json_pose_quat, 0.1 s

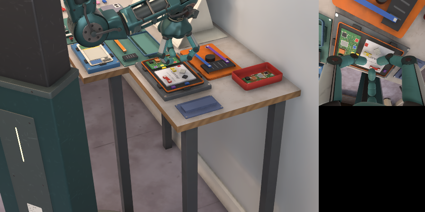R 360 -154 62, 0 1 -100, -72 -70 -1, 27, tips 0 -22 137, 19 11 136, -18 11 136. Base. Camera -898 -745 836, 74 38 -56, 44 -90 -4
{"arm": {"position": [0.360, -0.154, 0.062], "rotation": [0.003, -0.921, 0.389, -0.001], "gripper": 0.027, "thumb": [0.000, -0.022, 0.137], "index": [0.019, 0.011, 0.136], "middle": [-0.018, 0.011, 0.136]}, "base": [0.000, 0.000, 0.000]}

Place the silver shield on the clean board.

{"arm": {"position": [0.355, -0.166, 0.061], "rotation": [0.001, -0.907, 0.421, 0.002], "middle": [-0.019, 0.011, 0.137]}}
